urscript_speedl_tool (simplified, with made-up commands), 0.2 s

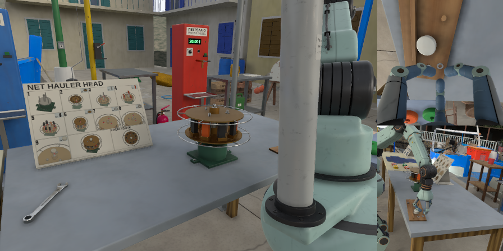R 576 366 1028, 0 100 -1, -12 1 99, 20, tips 0 -18 133, 15 9 133, -16 9 133. Base. Camera 403, 1 31 95, 100 -2 0

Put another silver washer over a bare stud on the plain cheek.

speedl(in_tool([-0.005, 0.000, 0.015, 0.02, 0.01, -0.03]), a=5)
rq_move(219)
set_thumb([0.000, 0.000, 0.000])
set_index([0.000, 0.000, 0.000])
set_middle([0.000, 0.000, 0.000])
set_base([0.000, 0.000, 0.00])
